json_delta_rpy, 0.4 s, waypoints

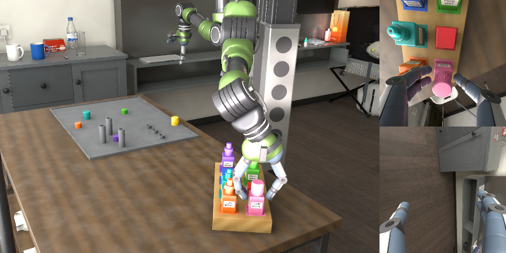R 225 -539 156, 26 -58 -77, 31 -71 63, 126, tips 0 -75 146, 12 74 147, -12 74 147. L 160 807 83, 3 0 -100, -98 21 -3, 41, tips 0 30 145, 12 -29 147, -12 -29 146. Base. Camera 430 1627 574, -12 -92 -36, -99 12 2

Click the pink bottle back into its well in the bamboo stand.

{"right": {"position": {"x": 0.5, "y": 0.6, "z": 0.3}, "rotation": {"roll": 0.1, "pitch": 0.0, "yaw": 0.0}}, "left": {"position": {"x": 0.5, "y": 0.2, "z": -0.9}, "rotation": {"roll": 0.1, "pitch": 0.0, "yaw": -0.1}, "grip": 0.26, "thumb": {"thumb_x": 0.0, "thumb_y": -4.0, "thumb_z": 0.0}, "index": {"index_x": 0.0, "index_y": 5.0, "index_z": 0.0}, "middle": {"middle_x": 0.0, "middle_y": 4.0, "middle_z": 0.0}}, "base": {"forward": 0.2, "left": -0.1, "turn_left": 0.0}}
